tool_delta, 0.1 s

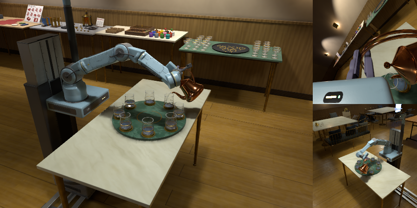R 144 531 1454, 28 2 96, 74 64 -23, 11. Base. Camera 827, 0 47 88, 100 0 0

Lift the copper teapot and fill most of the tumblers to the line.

R500498500500500496489 B500500500
